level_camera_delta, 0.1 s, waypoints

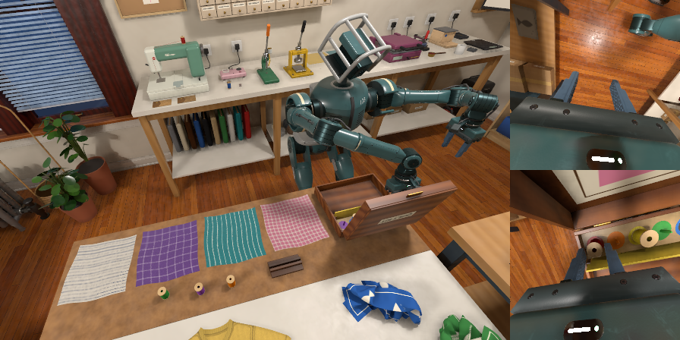R 520 787 588, 5 98 -21, -97 0 -23, 35. L 769 663 763, 0 100 1, -23 -1 97, 59. Base. Camera 864, -4 69 72, 100 6 0

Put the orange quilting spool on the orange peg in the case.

R462466503500500501503 L500500500500500500500 B500500500
